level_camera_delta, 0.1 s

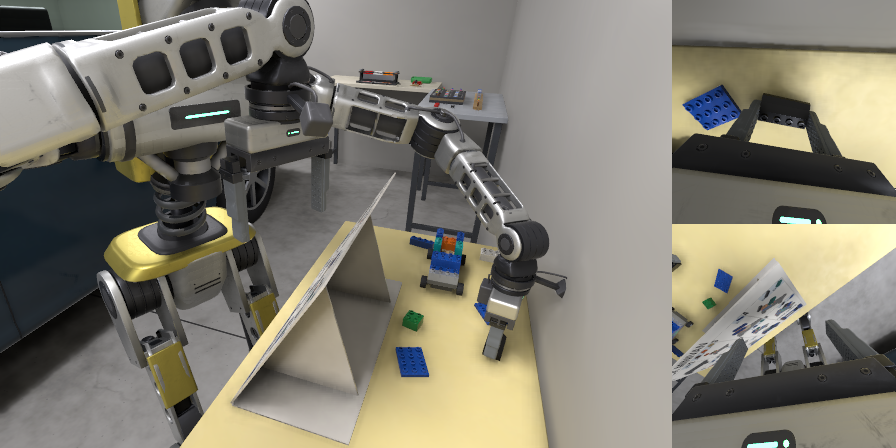R -60 211 437, 0 100 0, -71 0 -71, 110. L 309 513 553, 0 100 0, -51 0 -86, 62. Base. Camera 532, 1 45 89, 100 -3 0

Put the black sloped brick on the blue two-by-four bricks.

R500500500 L500475500500507500488 B500500500
